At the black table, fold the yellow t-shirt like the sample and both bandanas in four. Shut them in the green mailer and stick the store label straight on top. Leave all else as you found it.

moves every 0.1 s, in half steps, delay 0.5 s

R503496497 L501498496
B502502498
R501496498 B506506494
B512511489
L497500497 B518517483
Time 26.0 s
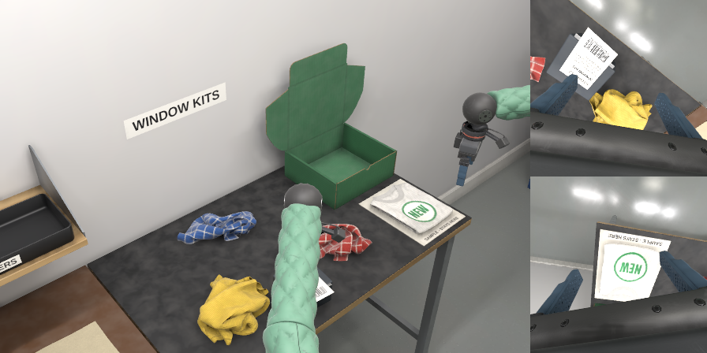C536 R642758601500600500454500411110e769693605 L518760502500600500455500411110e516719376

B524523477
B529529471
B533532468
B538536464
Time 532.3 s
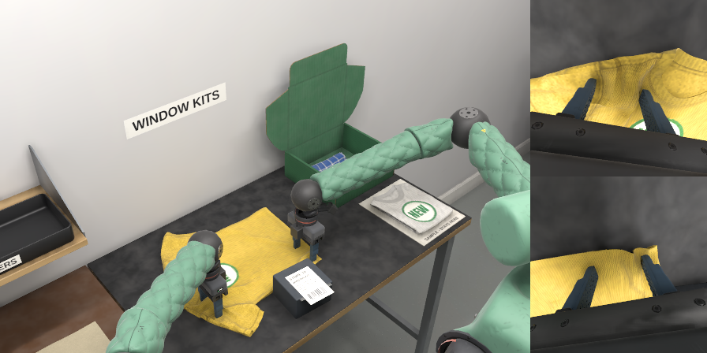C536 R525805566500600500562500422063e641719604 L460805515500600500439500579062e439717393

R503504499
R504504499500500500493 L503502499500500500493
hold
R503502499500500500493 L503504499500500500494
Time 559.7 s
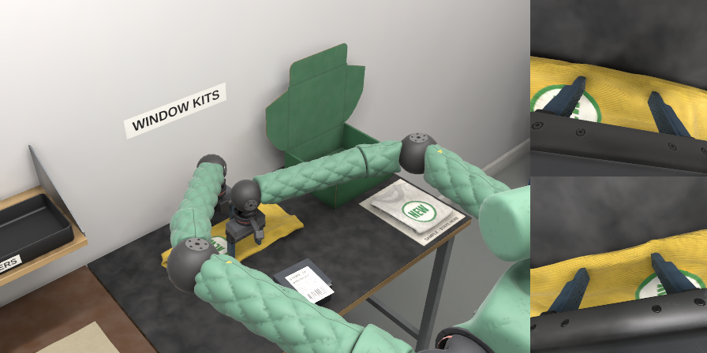C536 R480803568495600507424500435089e606733592 L460803592506600493576500564089e462721470

R503504499500500500500 L503504499500500500493
R500504500
R500504500500500500494 L503504499500500500493
hold
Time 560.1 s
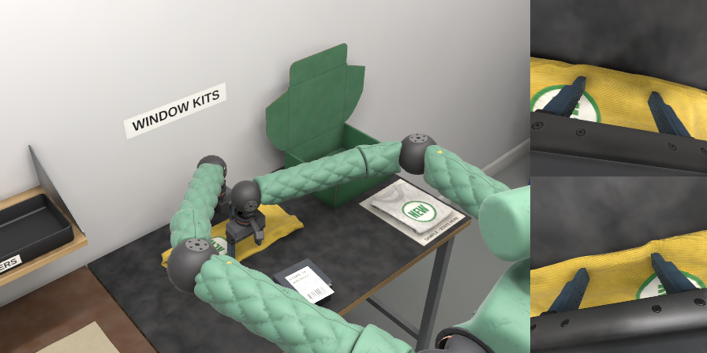C536 R480803568495600507424500435089e606733592 L460804592506600493576500564089e462722470

hold
hold
R502504501500500500493 L503504499498500499493
hold
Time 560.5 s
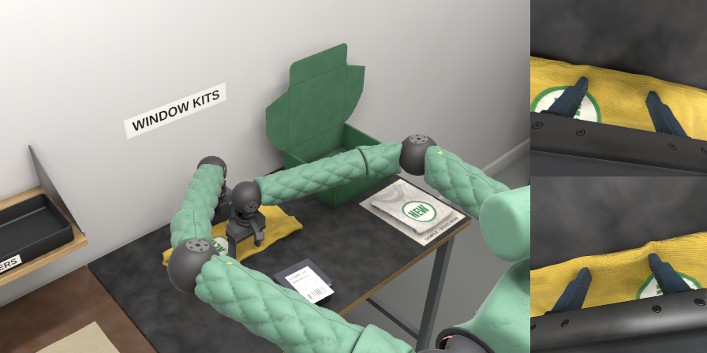C536 R480804568494600507424500435076e606734592 L460804592506600494576500565075e462722470

R503504499500500500493 L504504499500500500493
hold
R503502499500500500493 L503504497500500500494
hold
R503504499500500500494 L503502499500500500492
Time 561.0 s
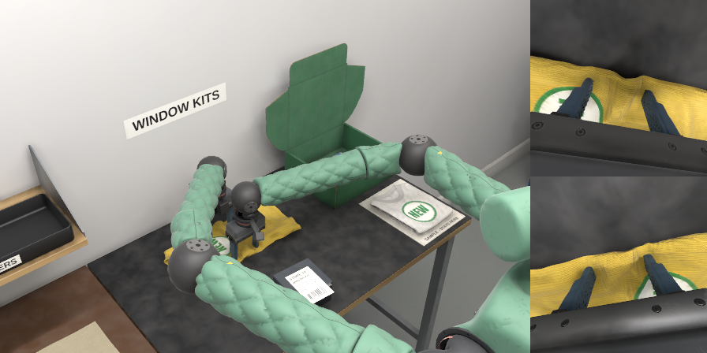C536 R480804568494600507424500435069e606734592 L460804592506600493576500565069e462722471

hold
R503504499500500500492 L503502499500500500494
hold
R503502499500500500494 L503504497500500500493
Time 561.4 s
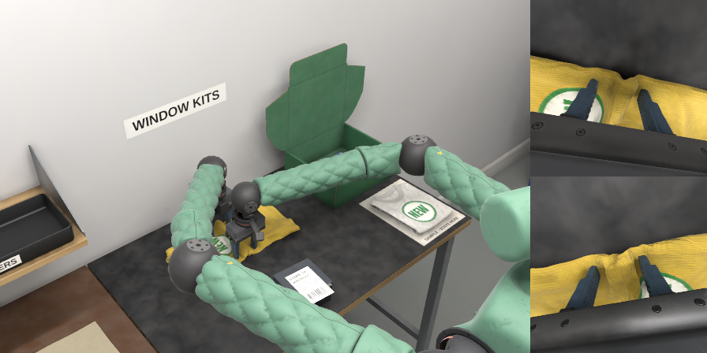C536 R480804568494600507424500435056e606734592 L460804592506600493576500565056e462722471

hold
R503504499500500500493 L503502499500500500493
hold
R502504501500500500493 L503504499498500499493
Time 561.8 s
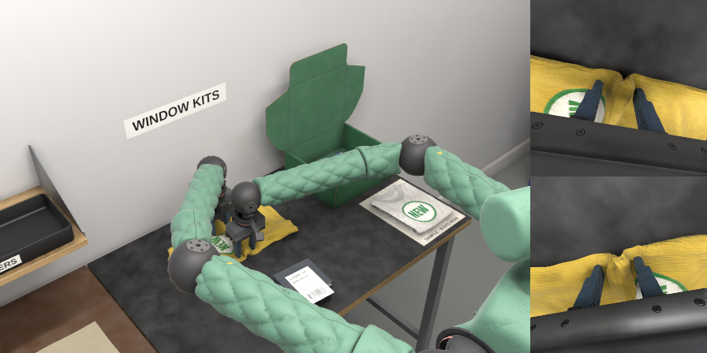C536 R480804568494600507424500435043e606734592 L460804592506600493576500565043e462722470

hold
R504502499500500500493 L503502499500500500493
R504504499
R503504499500500500492 L503504497500500500493
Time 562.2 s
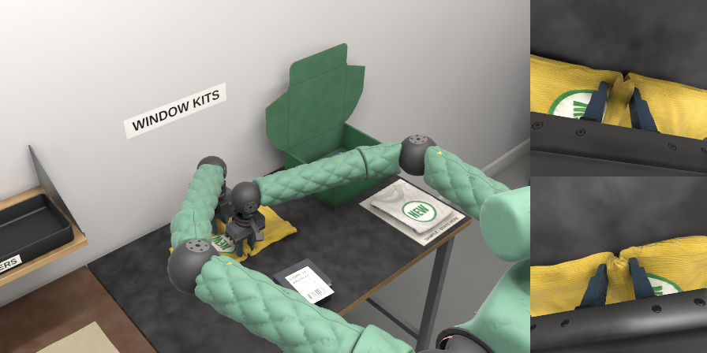C536 R480804568494600507424500435031e606734592 L460804592506600494576500565030e462722470

hold
R502504501500500500494 L503502499500500500494
R502504501500500500494 L503502499500500500494
hold
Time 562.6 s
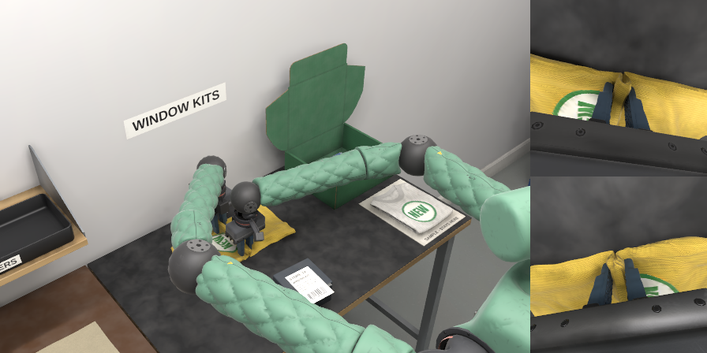C536 R480804568494600507424500435018e606734592 L460804592506600493576500565017e462723470

R503504499
hold
hold
hold
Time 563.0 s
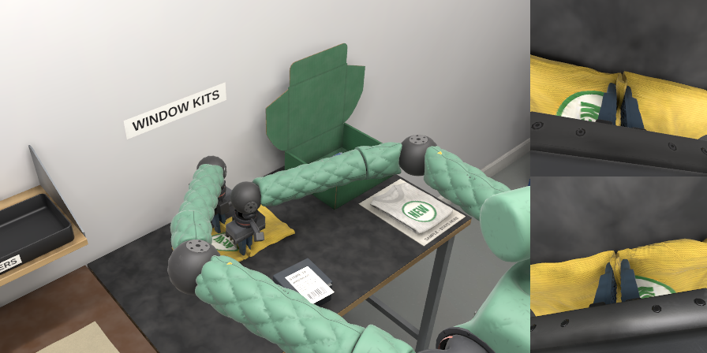C536 R480804568494600507424500435008e606734592 L460804592506600493576500565007e462723470

hold
R503496499 L504496499
R503488499 L504488499
R503476499 L503476499
R503464499 L503462499499502502500
R503456497 L503456499
R505458497 L504458499
R504460499 L503462499e513496519
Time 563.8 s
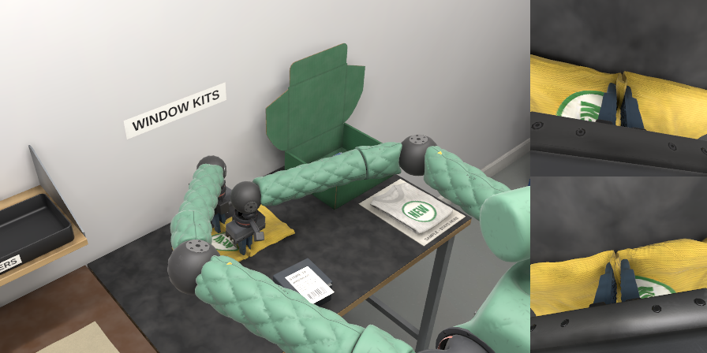C536 R480803568495600507424500435008e606734592 L460803592506600493576500565007e462722470

R502462501498502499500 L503462499e513494519
R502462501 L503460499e513492519
R503462499 L503462499
R503460499 L503460499
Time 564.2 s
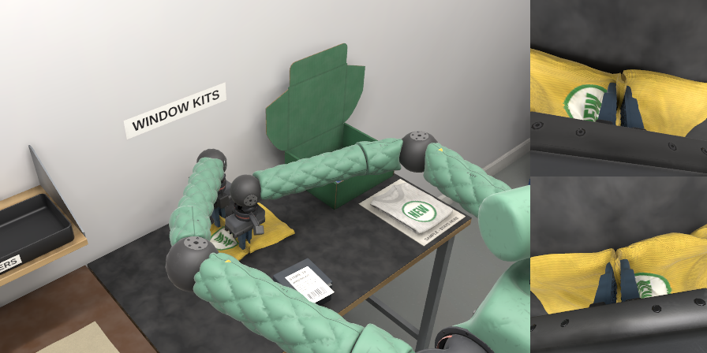C536 R480796568494600507424500435008e607731592 L460796592505600493577500564007e462719470

R503460499e491486495 L503460499e511508518
R503460499 L503460499e513498519
R503460499 L503462499
R503462499 L502458501
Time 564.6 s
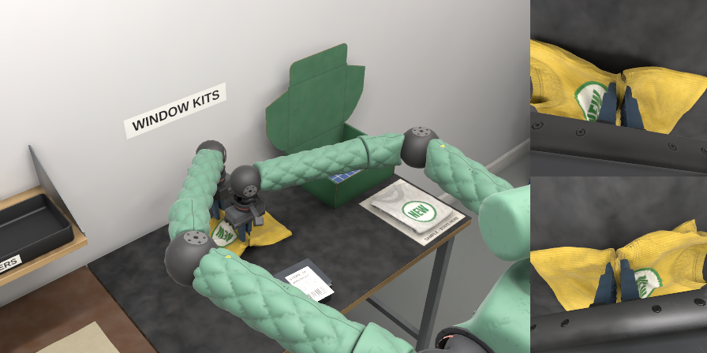C536 R480789568495600506423500436008e607727592 L460789592505600493577500564007e462714469

R502460501 L502460501
R502460501 L502460501
R503458499 L503460499
R503462497 L503462499e515494520
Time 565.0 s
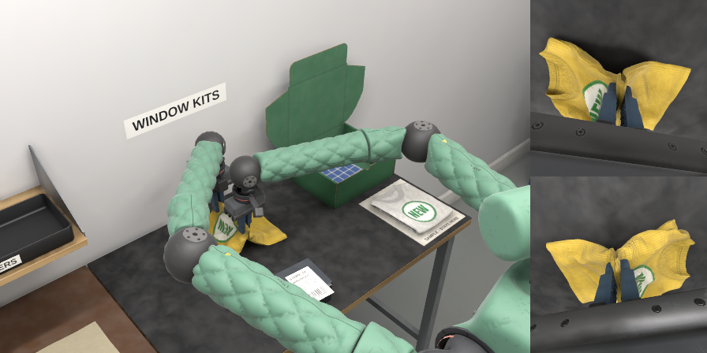C536 R480781568495600506423500436008e607722592 L460781592505600493577500564007e462711468

R503460499 L503460499
R504462499 L503460499
R504460499 L503460499
R503460499502498501500e492484493 L503460499
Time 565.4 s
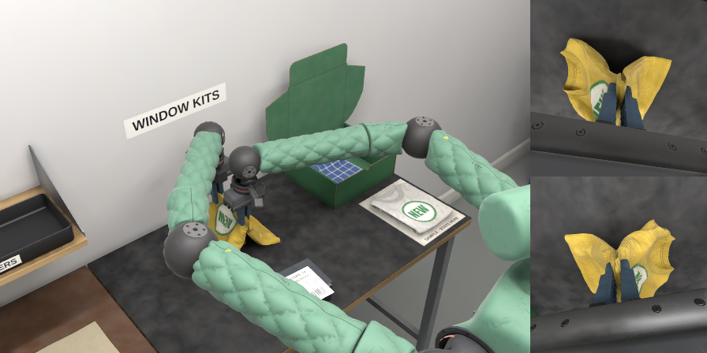C536 R480773568495600506423500436008e607719592 L460773592505600493577500564007e462708468

R502460501 L504460499500498500500
R504460499500498500500 L504460499e516494522
R504458499 L503458499500498500500
R506458500499498502500 L503458499
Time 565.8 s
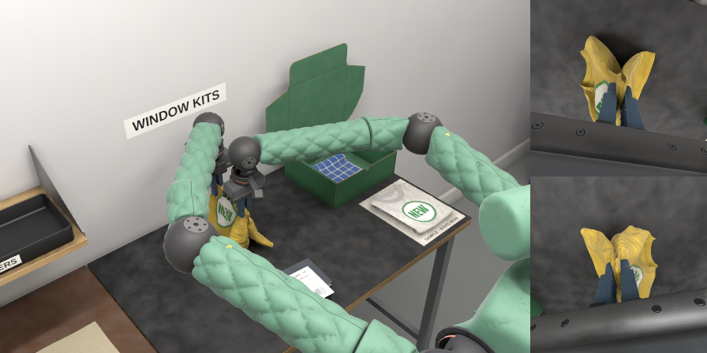C536 R481765568495600506423500436008e607715592 L460765592505600493577500564007e463704468

R506464500 L505464497500498500500
R506462500500498500500 L505462497
R504462499 L503460497500498500500
R504466499500498500500 L503466499
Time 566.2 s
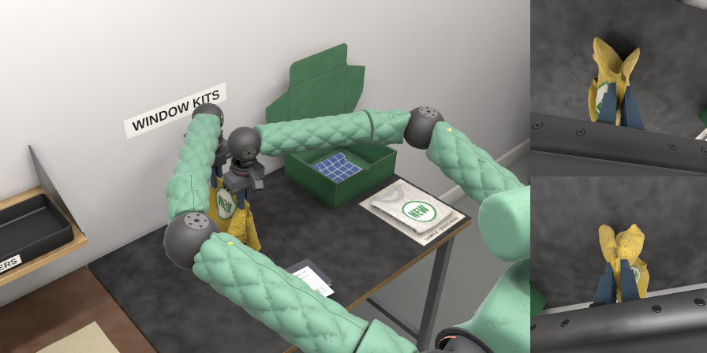C536 R481758568494600506424500435008e607710592 L460758592506600493576500565007e464700468

R504474499500498500500 L504476499e517498525
L504486499e515502524
hold
hold
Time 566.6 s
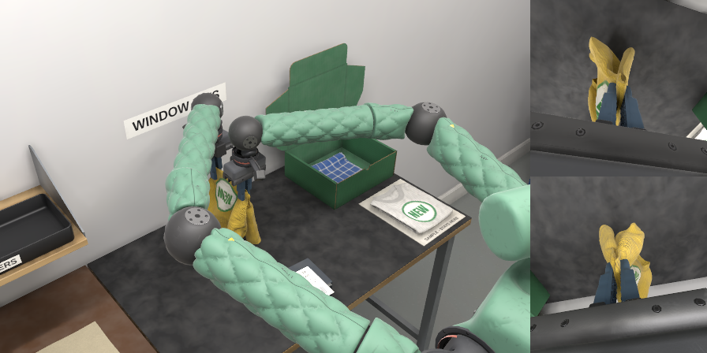C536 R481750568494600506425500434008e608707591 L460750591506600493575500566007e464697467

hold
R503496499
hold
hold
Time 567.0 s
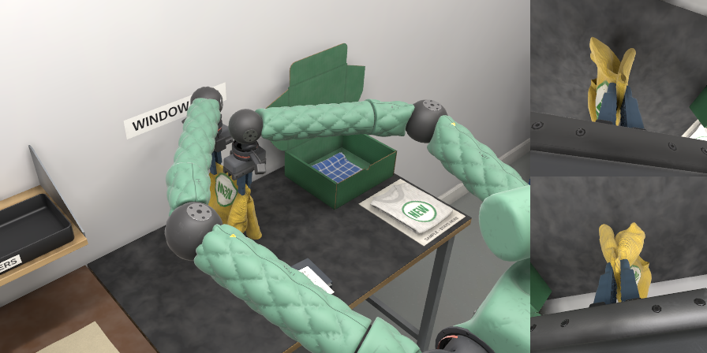C536 R482748568494600506426500433008e608706591 L461748592506600493575500566007e465695467

hold
hold
hold
hold
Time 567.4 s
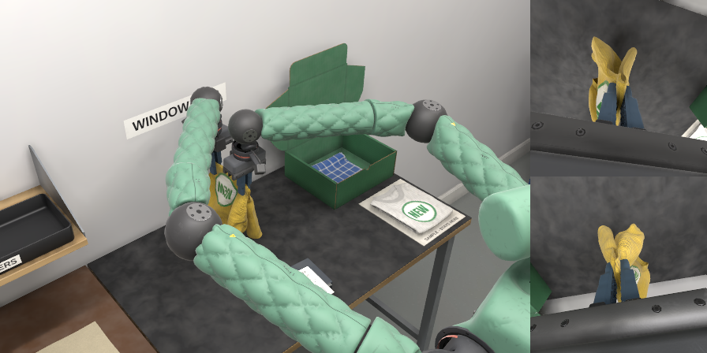C536 R481748568494600506426500433008e608706591 L460748592506600493575500566007e465695467

hold
hold
hold
hold
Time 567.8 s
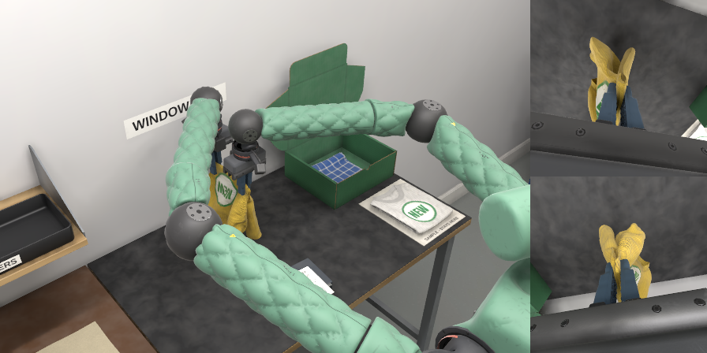C536 R481748568494600506425500433008e608706591 L460748592506600493575500566007e465695467

hold
hold
R507490504500494500500 L504490499500494500500
R513482511500490500500 L504482501500488500500
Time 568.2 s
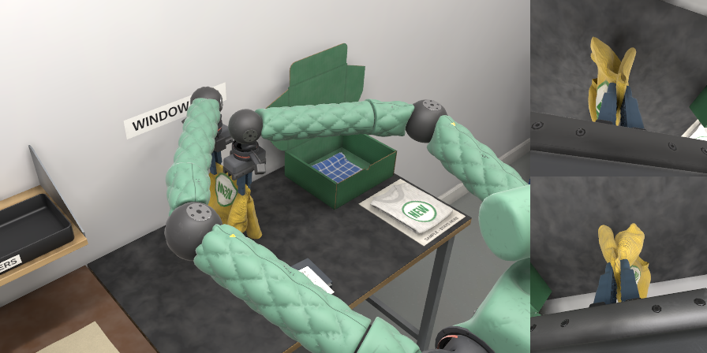C536 R481748568494600506426500433008e608706591 L460748592506600493575500566007e465695467

R520472517500484500500 L508472503499484502500
R525468521500480500500 L511466504499480502500
R527466526500476500500 L513464506500476500500
R527466526500476500500e516500508 L513468506500476500500
R527468528500476500500e519494506 L513472506500476500500
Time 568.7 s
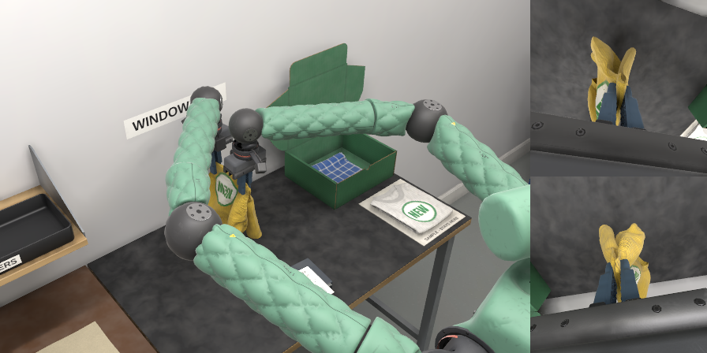C536 R482747569494600506428500431008e609706592 L461747592506600493572500569007e465694468

R529470528500478500500 L512472508500476500500
R529474528500478500500 L514474509500476500500e522498528
R530474531500476500500 L516472509502476501500
R530478531500476500500 L518474508502476501500
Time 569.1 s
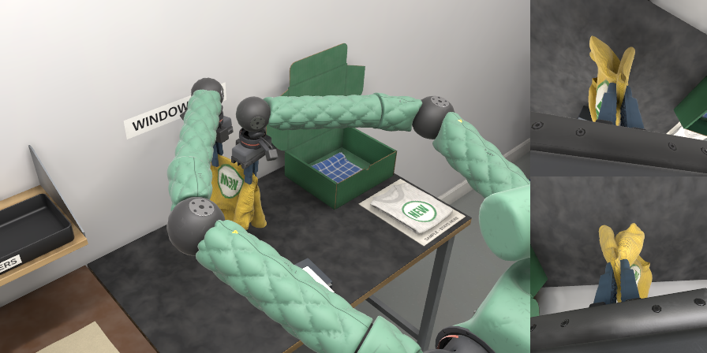C536 R487740574493600505440500420008e614704594 L462740593507600494560500580007e466691468

R531478533500476500500 L520478509500476500500
R530478535500476500500 L522480511500476500500
R530480535502476501500 L523480512500476500500
R532482538502476501500 L523480512500478500500
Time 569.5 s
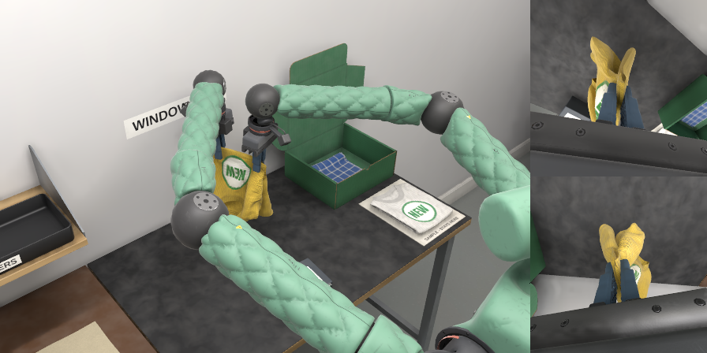C536 R493735580492600504454500411008e620702596 L465735595508600496546500589007e468688470

R534480539500476500500 L528480511500476500500
R534482539500476500500 L530482512500476500500e527500534
R534482539500476500500e519506506 L529484514500476500500
R533484540500476500500e517504506 L531484514500476500500
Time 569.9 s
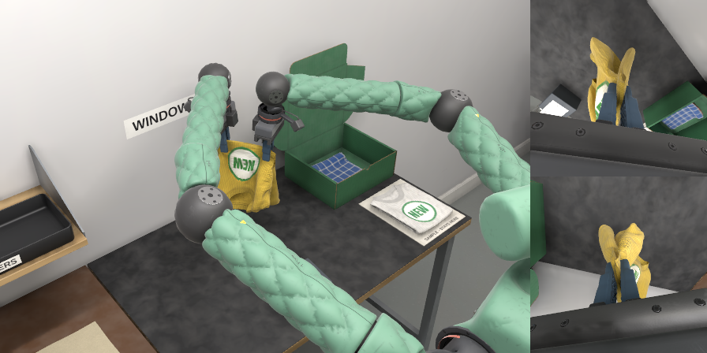C536 R500731589492600503472500404008e627702598 L470731598508600498528500596007e470686471

R533484540500478500500 L531486514500476500500
R531488540500478500500 L531488514500478500500
R531490540500476500500 L531488514500476500500
R532490542500476500500 L533488515500476500500
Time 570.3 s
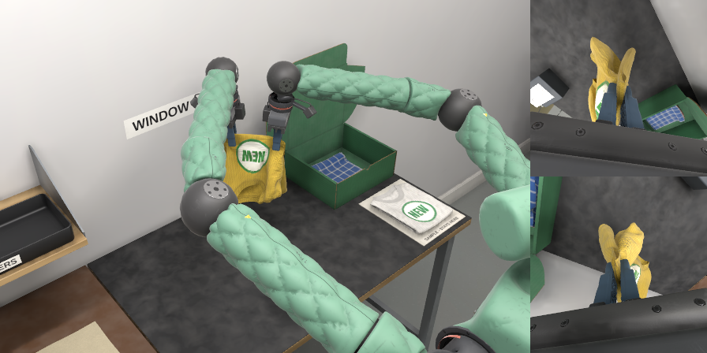C536 R507728598491600501489500401008e634702600 L475728601509600499511500599007e474683474

R533490540502476501500 L533488515502476501500
R532490542502476501500e511506504 L535490516502476501500e529504535
R530490542500476500500 L537490514500476500500e530504535
R530488544500476500500 L541490516500476500500e533506540
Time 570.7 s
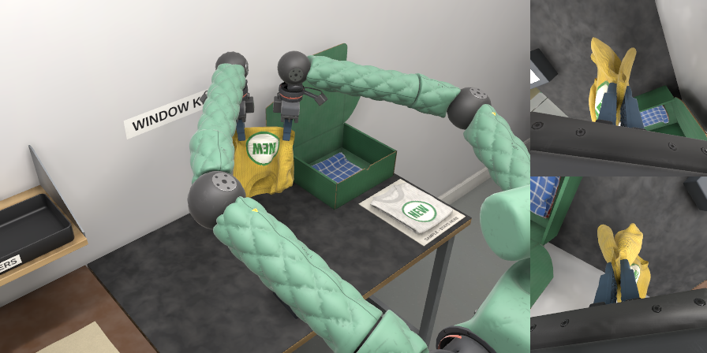C536 R513726605491600499503499400008e640703602 L481726605509600500497501600007e477682477

R532492544501476498500 L541492518500476500500e533510540
R532494544503476499500 L542494520500476500500e535510541
R532492544502476501500 L539494521501476498500e535512541
R534492545500476500500 L542494520501476498500
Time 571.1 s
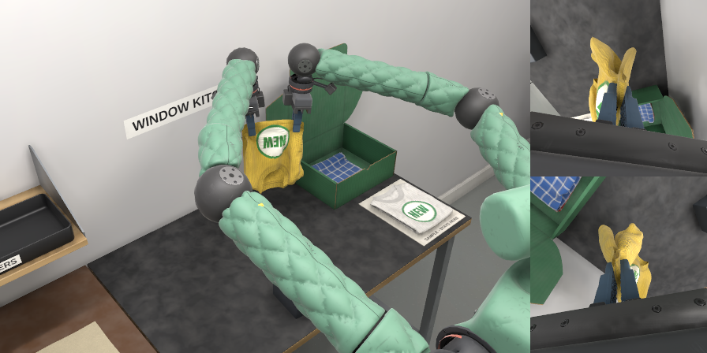C536 R520725616491600497522499403008e646703603 L490725609508600502477500597007e480680480

R534496543500476500500 L544494521500476500500
R532496542500478500500 L543494523502480501500
R534496543502482501500 L542496525502482501500
R534496543502482501500 L544498525500482500500e547514549
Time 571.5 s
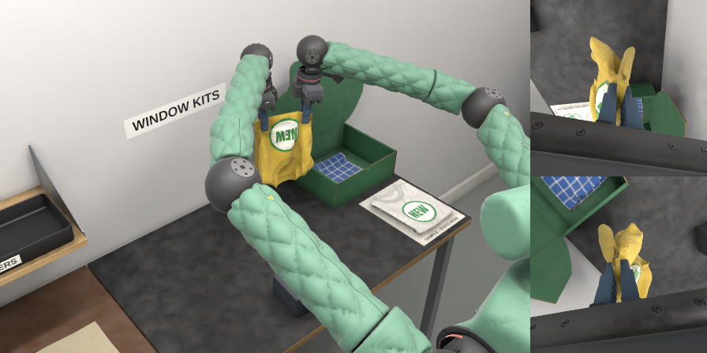C536 R526724625492600497537500407008e651704604 L497724613508600503463500593007e485678484

R536496544500482500500 L546498526500482500500e551514550
R536496544500482500500 L547496528502482501500e553516551
R535496541500484500500 L546496528502482501500e552522553
R529494535500486500500 L537494523500486500500e549522548
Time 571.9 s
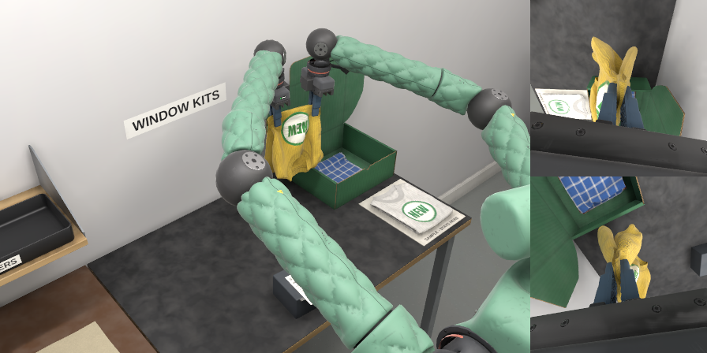C536 R534724636492600495552500415007e655705605 L507724619507600504448500585007e490678489

R520494523503490499500 L528496516500490500500e541522541
R510496509503494499500 L513498506e531522533
R503496499
hold
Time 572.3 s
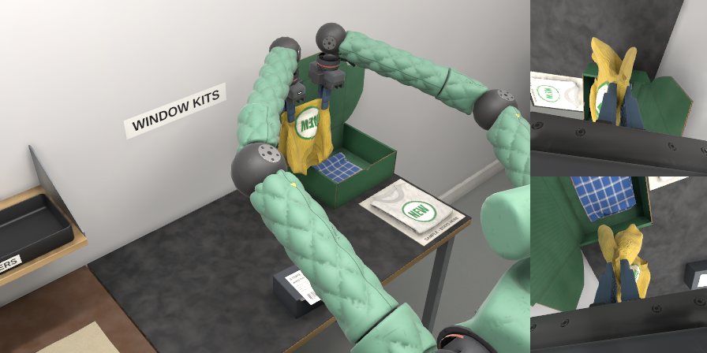C536 R541724644493600494561500421007e659706605 L516724625506600505439500579007e498677495

R499496496500500500500
hold
R501496498
L500496494
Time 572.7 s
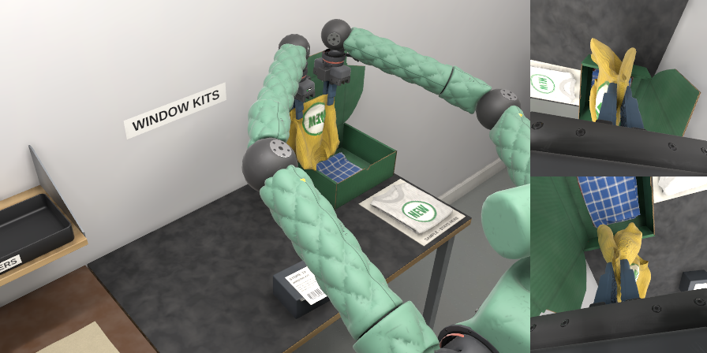C536 R544724648493600494565500424007e660706605 L519724628506600505435500576007e502677497

hold
L498496493
hold
hold
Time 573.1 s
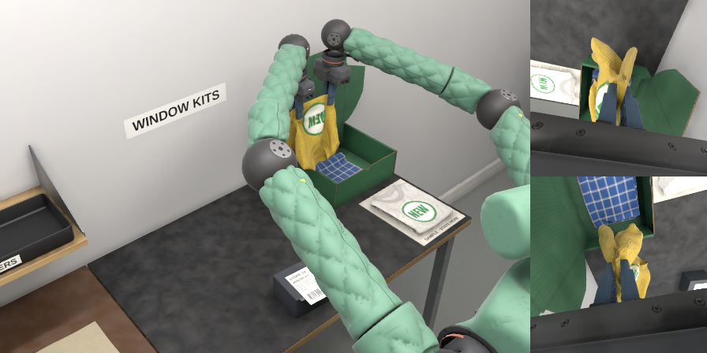C536 R544724648493600494564500424007e660706605 L520724628506600505435500576007e502677497

hold
hold
hold
hold
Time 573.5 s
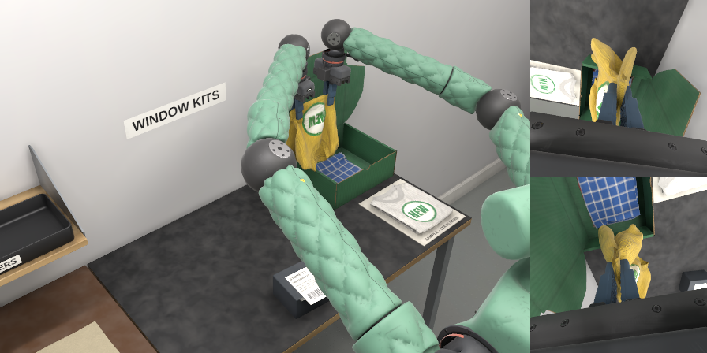C536 R544724648493600494565500424007e660706605 L519724627506600506435500576007e501677497

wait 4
B500499500
B500494500
B500484500
B500473500
B501464501
B501457501
B500454500
B500452500
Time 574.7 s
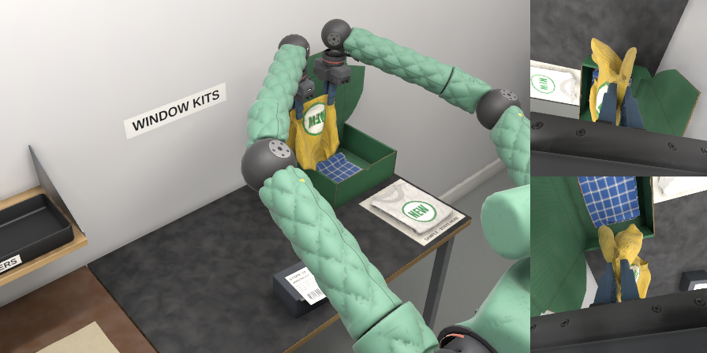C536 R545724648494600494564500424007e663706607 L520724628506600506435500576007e504677499

B501456500
B501463500
B500469499
B500480499
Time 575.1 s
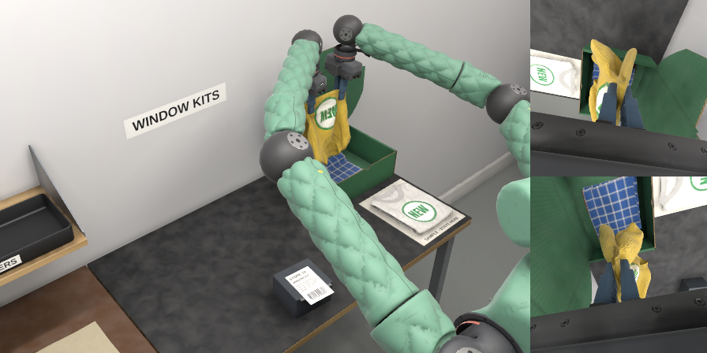C536 R559724661493600494565500424007e675706618 L535724640506600505435500576007e517677510

hold
hold
hold
hold
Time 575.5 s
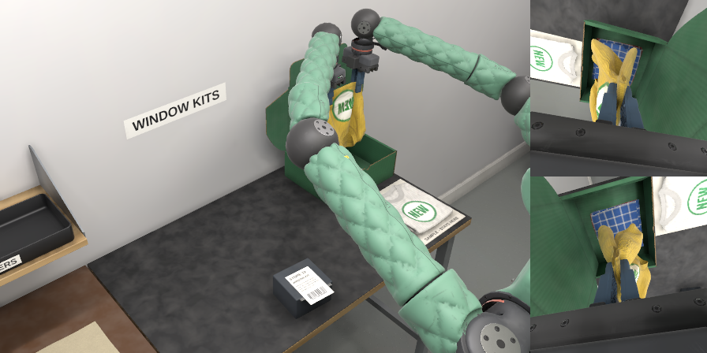C536 R570724670493600494565500424007e686706628 L545724649506600505435500576007e528677519

hold
hold
hold
hold
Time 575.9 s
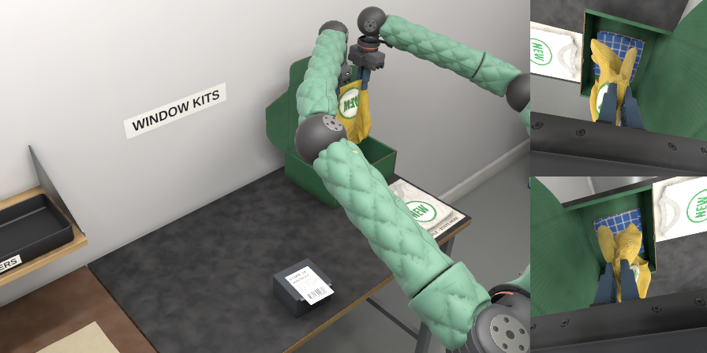C536 R572724672493600494565500424007e688706629 L548724651506600506435500576007e529676520

hold
hold
hold
L501498496
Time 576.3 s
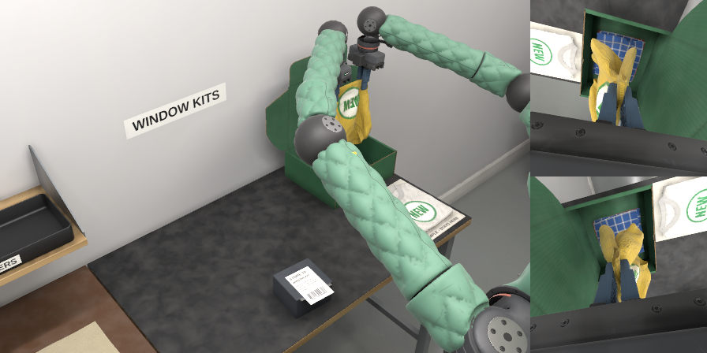C536 R573724673493600494564500423007e689706629 L549724652506600505435500576007e530677521

hold
hold
hold
hold
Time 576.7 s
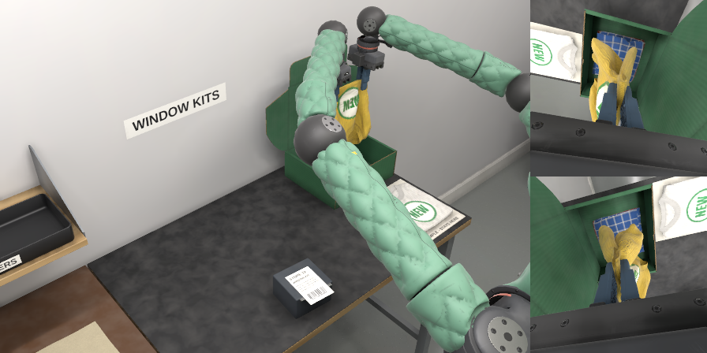C536 R572724672493600494565500424007e688706629 L548724651506600506435500576007e530677521

hold
hold
L501496496
hold
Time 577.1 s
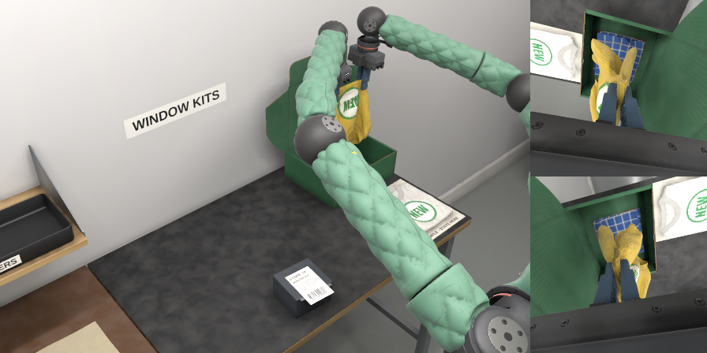C536 R572724672493600494565500424007e689706629 L548724651506600505435500576007e530677521

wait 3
R506496489 L506496489
R513496481 L513496481
R522496471 L520496471
R526496466 L526496466
R529496463 L527498463e493504496
R527496463 L529498463e494502498
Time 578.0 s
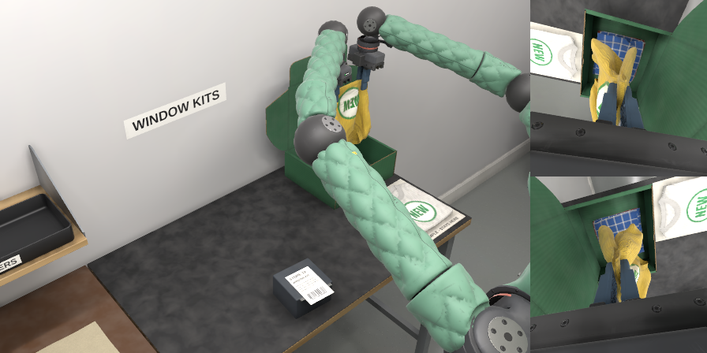C536 R573724672493600494565500424007e689706629 L548724651506600505435500576007e529676520

R528498465 L526498465e494504498
R526498465 L528498465e494506498
R526500465 L528500465e495506496
R526498465 L527498463501500498500e494504500
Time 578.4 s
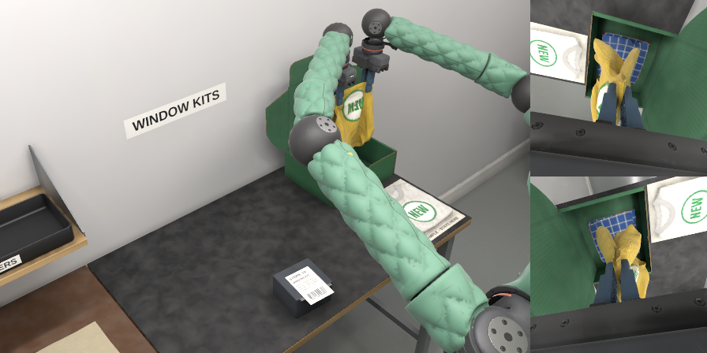C536 R577724667493600495565500424007e696707630 L553724646506600506435499576007e525674516

R529498463 L529498463e494504498
R530500461 L529500463
R530502461 L530500461
R532502462 L530502459
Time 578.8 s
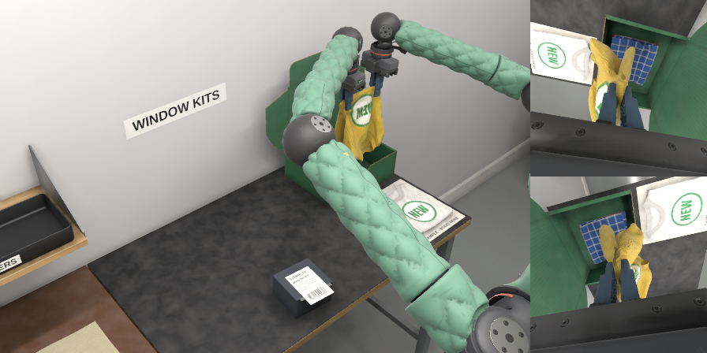C536 R583724659493600495564500424007e703709630 L559725638506600506435499576007e522671511

R530502461e526506498 L532504460e496504499
R530504461 L530506461e498502499
R529506463 L526506465e497504501
R525510468 L523510468e496510505
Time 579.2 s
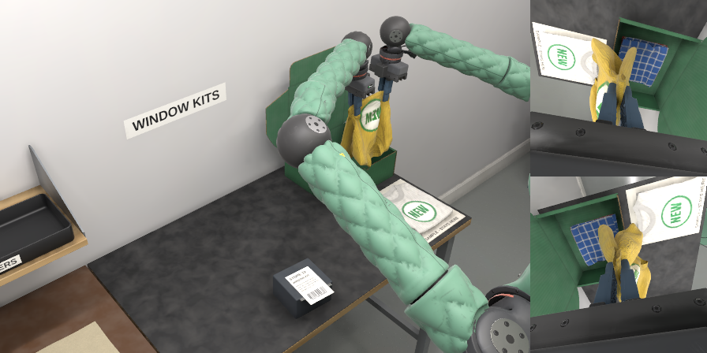C536 R589725651493600495565500424007e710710629 L565725631506600506435499576007e519669507

R519514475 L521514473e497514508
R516520478 L518520478e499518510
R515530480 L513530479e497522514
R511536485 L510536482e494526513
